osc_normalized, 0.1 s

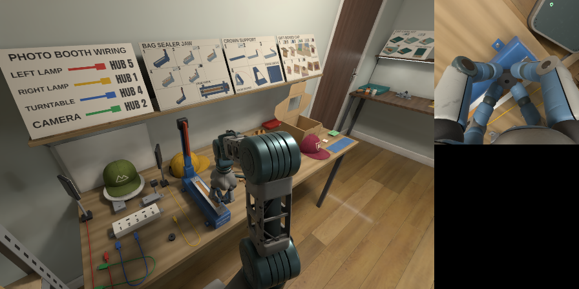R 307 -350 123, 1 0 -100, 30 95 0, 22, tips 0 -20 157, 21 0 157, 0 21 157, -20 0 158. Base. Head -52 33. Camera -6 93 750, 51 -66 -55, -79 -61 0

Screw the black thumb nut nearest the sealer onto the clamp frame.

[-0.028, 0.051, -0.005, -0.002, -0.002, 0.076, 0.91, 0.000, 0.000, 0.000, 0.000, 0.000, 0.000, 0.000, 0.000, 0.000, 0.000, 0.000, 0.000, 0.000, 0.000, 0.000, 0.000, 0.000]
